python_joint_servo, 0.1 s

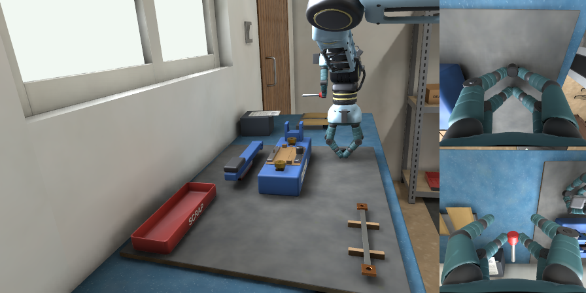R joints 123 36 -127 101 -66 70 129, 483 -162 164, 0 0 -100, -24 97 0, 57, tips 19 -37 131, 19 37 131, -19 16 131, -19 -16 131. L joints 101 12 -121 102 -85 62 -80, 399 12 30, 0 2 -100, -97 -24 -1, 12, tips 19 13 131, 19 -14 131, -19 -6 130, -19 5 130. Torso joints 684. Base. Camera 195 865 336, 56 -77 -30, -82 -56 -10
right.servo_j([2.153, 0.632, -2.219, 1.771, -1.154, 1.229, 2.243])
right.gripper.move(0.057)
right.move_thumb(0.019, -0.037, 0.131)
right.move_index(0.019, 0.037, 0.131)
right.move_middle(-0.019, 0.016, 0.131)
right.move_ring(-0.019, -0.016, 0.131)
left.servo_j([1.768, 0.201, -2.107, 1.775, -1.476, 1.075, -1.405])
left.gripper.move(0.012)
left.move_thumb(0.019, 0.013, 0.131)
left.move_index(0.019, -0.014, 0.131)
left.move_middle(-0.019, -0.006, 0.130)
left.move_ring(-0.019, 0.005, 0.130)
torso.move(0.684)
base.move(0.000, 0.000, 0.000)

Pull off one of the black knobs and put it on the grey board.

right.gripper.move(0.058)
right.move_middle(-0.019, -0.001, 0.124)
right.move_ring(-0.019, 0.001, 0.124)
left.servo_j([1.761, 0.203, -2.113, 1.775, -1.486, 1.066, -1.403])
left.gripper.move(0.000)
left.move_thumb(0.019, 0.003, 0.127)
left.move_index(0.019, 0.004, 0.123)
left.move_middle(-0.019, 0.007, 0.123)
left.move_ring(-0.019, -0.008, 0.123)
